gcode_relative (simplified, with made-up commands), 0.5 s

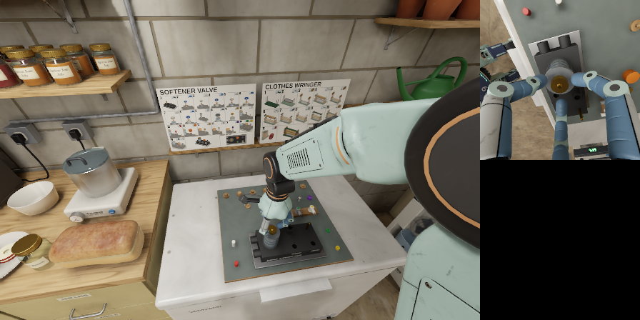R 375 49 166, 1 0 -100, 72 -69 0, 39, tips 0 -28 146, 26 11 146, -22 16 146. Base. Camera 56 197 704, 77 -12 -63, -15 -99 0

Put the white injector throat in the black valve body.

G91 G1 X6.6 Y27.4 Z5.4 A0.0 B0.2 C19.8 S41.3
M100 (index) -1.2 -0.5 0.3
